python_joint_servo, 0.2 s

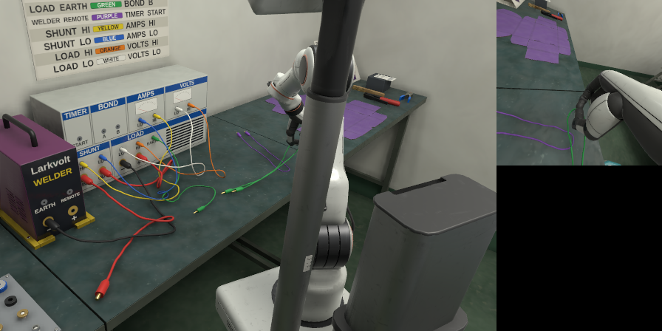R joints 22 19 100 -60 56 90, 612 -336 85, 21 -1 -98, -10 -99 -1, 0, tips 25 57 154, 27 73 157, 9 64 89, -15 61 79, -31 60 72. Torso joints 410. Base. Camera -440 486 717, 75 -44 -49, -47 -88 8
arm.servo_j([0.383, 0.327, 1.750, -1.040, 0.984, 1.568])
arm.gripper.move(0.000)
arm.move_thumb(0.025, 0.057, 0.154)
arm.move_index(0.027, 0.073, 0.157)
arm.move_middle(0.009, 0.064, 0.089)
arm.move_ring(-0.015, 0.061, 0.079)
arm.move_little(-0.031, 0.060, 0.072)
torso.move(0.410)
base.move(0.000, 0.000, 0.000)

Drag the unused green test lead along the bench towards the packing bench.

arm.servo_j([0.426, 0.409, 1.717, -1.049, 0.887, 1.597])
arm.move_thumb(0.026, 0.071, 0.147)
arm.move_index(0.030, 0.059, 0.148)
arm.move_middle(0.009, 0.063, 0.089)
arm.move_little(-0.030, 0.059, 0.072)
